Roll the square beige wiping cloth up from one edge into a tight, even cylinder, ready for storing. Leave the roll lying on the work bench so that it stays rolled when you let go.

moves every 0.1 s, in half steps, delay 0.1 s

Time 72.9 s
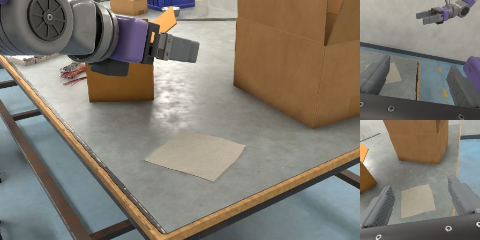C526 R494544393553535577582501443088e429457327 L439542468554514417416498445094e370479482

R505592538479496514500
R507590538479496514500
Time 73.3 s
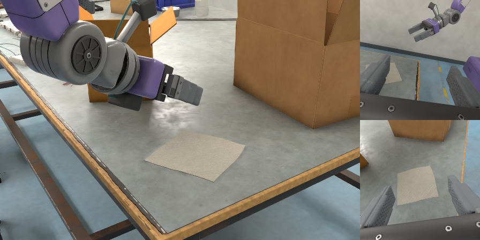C526 R495564401547552572584500445088e445464333 L439542468554514417416498445094e370479482

R505590536479496514500
R507588536479496514500
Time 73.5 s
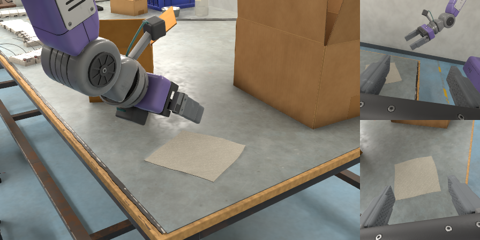C526 R496574405543559568585500447088e452469339 L439542468554514417416498445094e370479482

R507588536479494512500
R505588536479494512500
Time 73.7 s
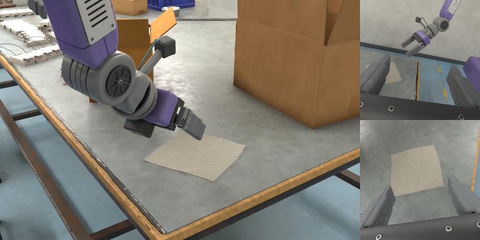C526 R497584409538567564586500449088e458474345 L439542468554514417416498445094e370479482

R502566526483498510500
R501528512492500505500
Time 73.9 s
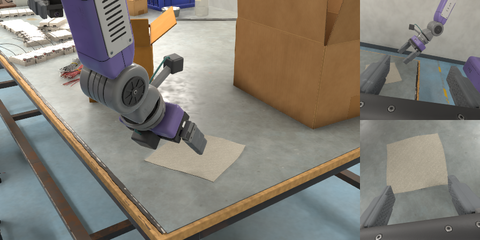C526 R497593413534573559587500450088e463480352 L439542468554514417416498445094e370479482

hold
hold
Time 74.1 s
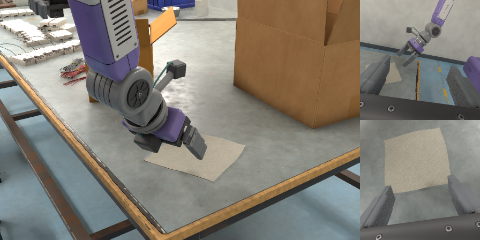C526 R497595414533574558587500450088e464482355 L439542468554514417416498445094e370479482

R500500500498500500500
R498508500487500507500
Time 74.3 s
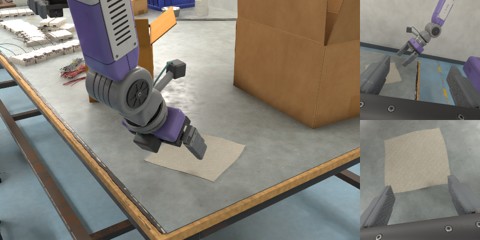C526 R497595414533574558587500450088e464482355 L439542468554514417416498445094e370479482

R494514499475500514500
R492516499471498517500e485490539
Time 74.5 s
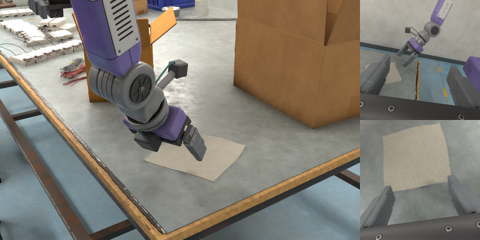C526 R497596414530579553587500450088e463481357 L439542468554514417416498445094e370479482

R492518499471498517500
R494520499469500517500
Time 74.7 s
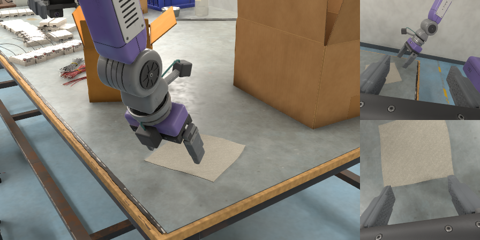C526 R496598414524586544587500451088e462480360 L439542468554514417416498445094e370479482

R494520499469500517500
R494522499469500517500e510520519
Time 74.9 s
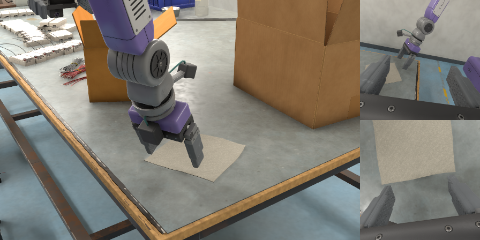C526 R495600413519592534587500451088e462480363 L439542468554514417416498445094e370479482

R496522496469500517500
R496524494469500517500
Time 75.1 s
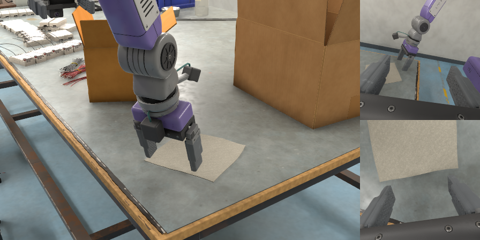C526 R495602413513596523587500451088e463482366 L439542468554514417416498445094e370479482

R496524496469500517500
R496526498471500517500
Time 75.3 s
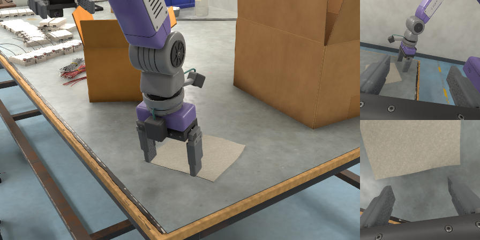C526 R494605413506599512587500451088e464486368 L439542468554514417416498445094e370479482

R498526500475500514500e518546523
R500518500485500507500e515532511
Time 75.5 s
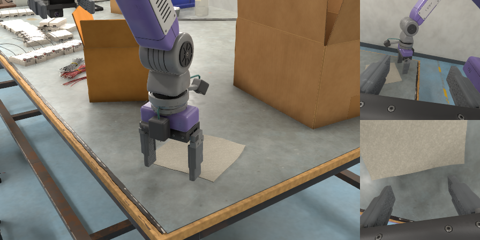C526 R494608413500600501587500451088e466490372 L439542468554514417416498445094e370479482

Re504510504
R500500498
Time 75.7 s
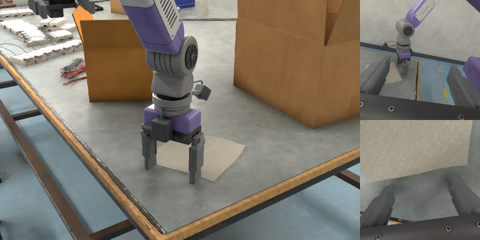C526 R494609413498600497587500451088e468494373 L439542468554514417416498445094e370479482

hold
hold
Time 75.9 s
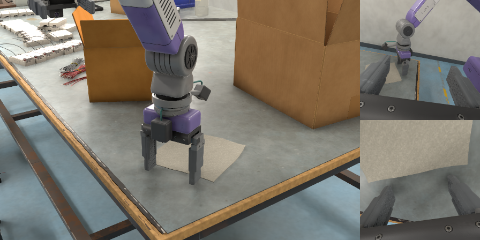C526 R494609412498600497587500451088e468494373 L439542468554514417416498445094e370479482

R500502500
R500506500
R500508500
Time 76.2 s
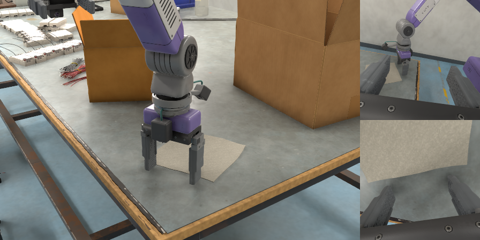C526 R494609412498600497587500451088e468494373 L439542468554514417416498445094e370479482

R500506500
R500506500
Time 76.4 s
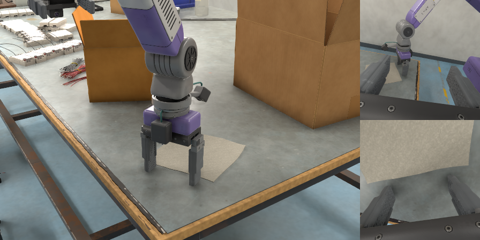C526 R494610412498600497587500451088e468495373 L439542468554514417416498445094e370479482

R500506500
R500506500
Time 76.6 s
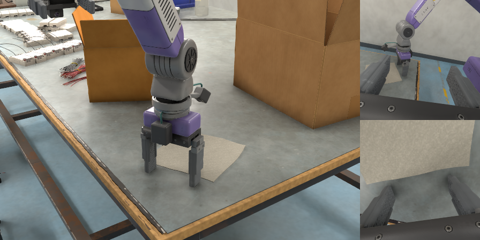C526 R494611412498600497587500451088e468495373 L439542468554514417416498445094e370479482

R500508500
R500500500
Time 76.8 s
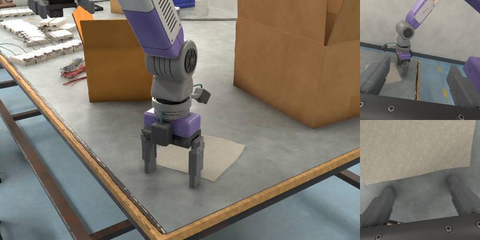C526 R494611413498600497587500451088e468496373 L439542468554514417416498445094e370479482

hold
hold
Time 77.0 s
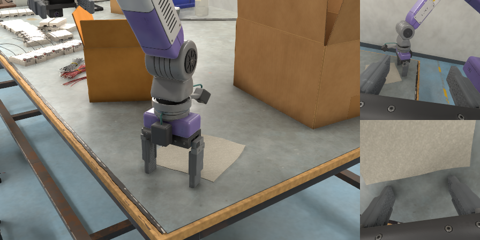C526 R494611412498600497587500451088e468496373 L439542468554514417416498445094e370479482

hold
hold
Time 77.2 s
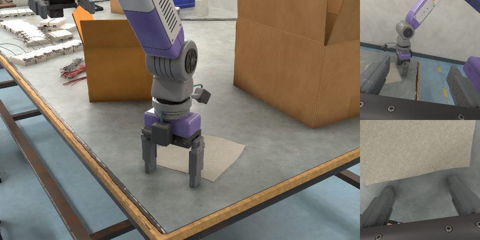C526 R494611413498600497587500451088e468496373 L439542468554514417416498445094e370479482

hold
R504500506
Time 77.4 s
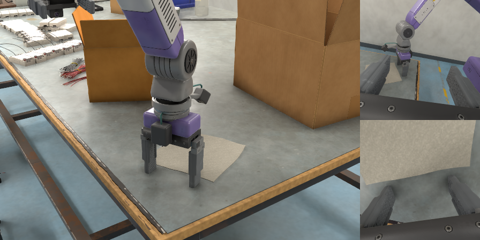C526 R494611412498600497587500451088e468496373 L439542468554514417416498445094e370479482

R507500509
R507500511500498500500
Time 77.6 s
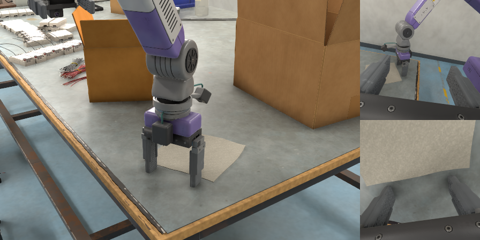C526 R494611413498600497587500451088e468496374 L439542468554514417416498445094e370479482

R507500513
R505498510
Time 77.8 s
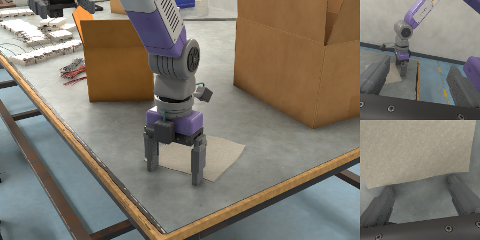C526 R495611414498600497587500452088e468497374 L439542468554514417416498445094e370479482

R505494508
R504494504
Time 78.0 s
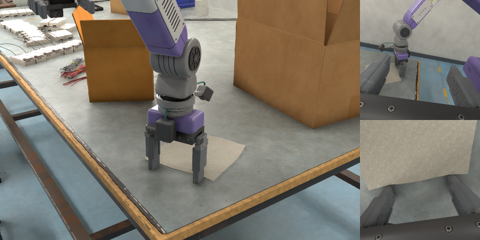C526 R496611415498600497588500452088e468497375 L439542468554514417416498445094e370479482

R502492504
R503494506
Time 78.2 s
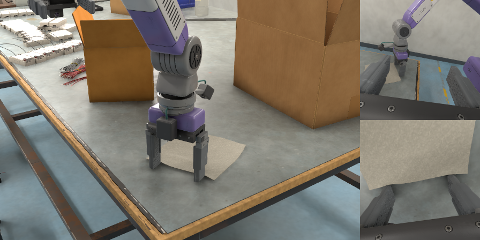C526 R496610416498600497588500452088e468497375 L439542468554514417416498445094e370479482

R505494508
R505496508
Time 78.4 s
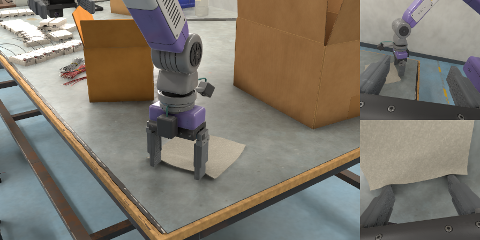C526 R496609416498600497588500452088e468497375 L439542468554514417416498445094e370479482

R505496508
R505498510
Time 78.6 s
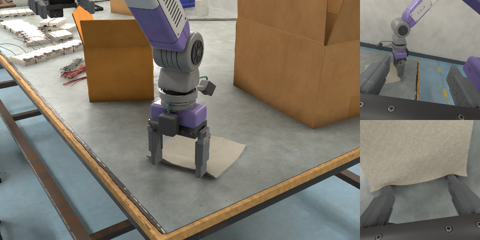C526 R497609417498600497588500452088e468497375 L439542468554514417416498445094e370479482

R505500510
R498500498
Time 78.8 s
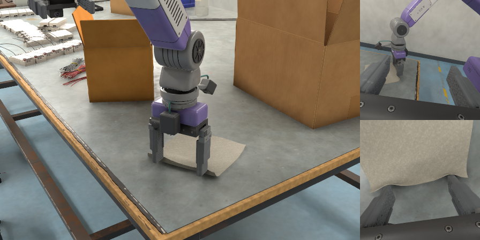C526 R497609418499600497587500452088e468498375 L439542468554514417416498445094e370479482

R491500485500500502500
R488502479
